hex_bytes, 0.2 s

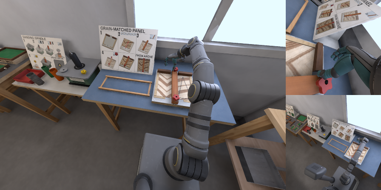R 200 441 596, 0 100 0, -70 0 72, 57, tips 28 0 103, 20 69 105, 5 69 105. Base. Camera 1371, 0 80 60, 100 0 0

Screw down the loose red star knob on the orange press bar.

7857978088008008007207FE83B7F5800800800800800800800800800
